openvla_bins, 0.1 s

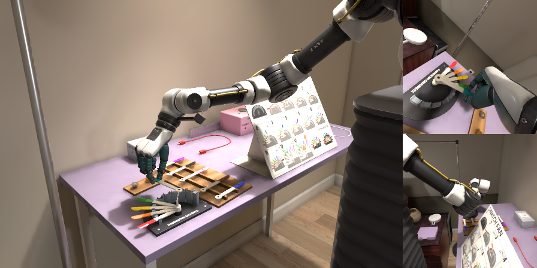R -127 121 908, -1 95 31, -66 23 -71, 2, tips 15 34 125, 16 58 126, 6 44 70, -10 41 62, -21 39 57. Base. Camera 508, -1 -94 -34

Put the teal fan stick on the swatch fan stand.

128 129 127 128 128 128 1 128 128 128 128 128 128 128 128 128 128 128 128 128 128 128 128 128 128
